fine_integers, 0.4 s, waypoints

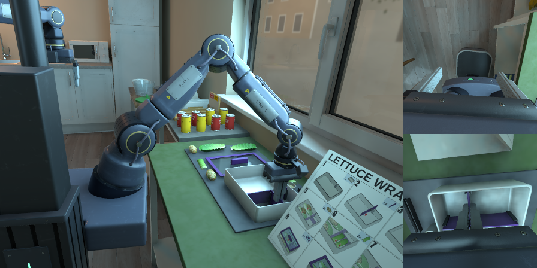R -28 -647 59, 0 0 -100, -14 99 0, 3. L 368 82 344, 0 0 -100, 0 -100 0, 110. Base. Camera -677 -254 530, 92 -18 -35, -18 -98 5
-2829,-64748,5875,-2147,31324,42,303,36752,8199,34378,-31405,2,23,11000,0,0,0

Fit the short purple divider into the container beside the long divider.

-2802,-64739,5784,-2146,31326,29,2002,36747,8176,34379,-31413,0,13,11000,-1,2,0
